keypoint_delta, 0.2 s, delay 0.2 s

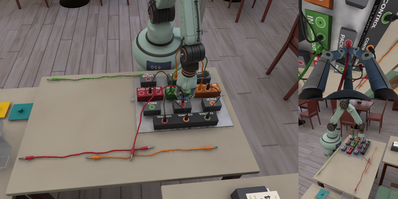R 169 775 676, 0 100 0, -18 0 -98, 4, tips 0 -10 148, 8 5 148, -9 5 148. Base. Camera 884, 1 76 65, 100 -1 0

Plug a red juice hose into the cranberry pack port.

R502521500504500520496500480t500524485i471484476m529483476
